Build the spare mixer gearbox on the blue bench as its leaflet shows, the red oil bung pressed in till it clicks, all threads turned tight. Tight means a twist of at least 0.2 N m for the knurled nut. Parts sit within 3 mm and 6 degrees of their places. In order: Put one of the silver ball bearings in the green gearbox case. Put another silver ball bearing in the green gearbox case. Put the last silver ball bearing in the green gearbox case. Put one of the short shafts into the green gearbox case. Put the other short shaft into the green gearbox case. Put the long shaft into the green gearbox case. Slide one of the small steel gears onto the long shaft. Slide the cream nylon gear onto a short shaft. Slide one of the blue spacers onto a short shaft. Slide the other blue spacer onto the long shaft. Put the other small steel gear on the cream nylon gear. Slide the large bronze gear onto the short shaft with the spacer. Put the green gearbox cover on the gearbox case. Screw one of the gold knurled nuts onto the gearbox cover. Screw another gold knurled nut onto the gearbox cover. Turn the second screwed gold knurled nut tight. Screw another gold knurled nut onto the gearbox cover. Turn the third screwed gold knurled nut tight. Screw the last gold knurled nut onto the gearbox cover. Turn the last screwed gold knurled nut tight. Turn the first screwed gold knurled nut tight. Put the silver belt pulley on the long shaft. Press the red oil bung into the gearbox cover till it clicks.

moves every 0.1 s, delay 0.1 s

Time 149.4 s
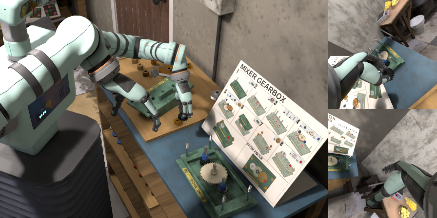C540 R486635399500600500593500463081t513490603i518589604m503590605e413609355 L519714490499600501457499590016t513475604i520446605m506446605e473697571

L527491453t500488496e534501453
L527492452499498499500e530500451
L527494452e525498450
L527498453500498498500e520499450
L526505455
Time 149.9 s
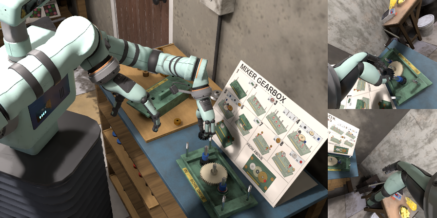C540 R486635399500600500593500463081t513490603i518589604m503590605e413609355 L534711464499600501455499589016t513475604i520446605m506446605e491696546

L519513465
L510518481
L504515493499499499500
L500507498
hold
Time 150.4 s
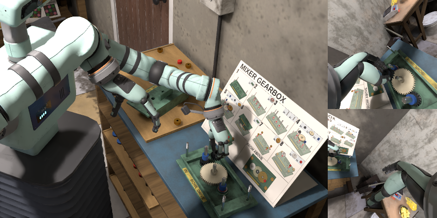C540 R485635399500600500593500463081t513490603i518589604m503590605e412609355 L542719451499600500453499588016t513474604i520446605m506446605e495698530

L499499501500500499500
L500498500
L500504500
L499514501
L498517502
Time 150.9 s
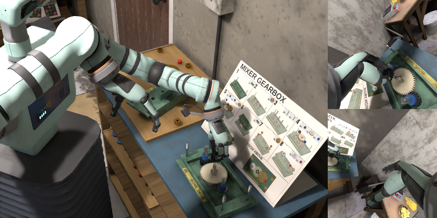C540 R485635399500600500593500463081t513490603i518589604m503590605e413609355 L542721451500600501453499588016t513474604i520446605m506446605e494699530

L498513502
L499508501
L499505500
L499504501
L499505501
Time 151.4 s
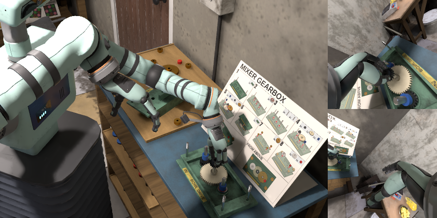C540 R485635399500600500593500463081t513490603i518589604m503590605e413609355 L542727452500600500453500588016t513474604i520446605m506446605e492702530

L499503500
L499500500
hold
hold
L498504501
L498509501
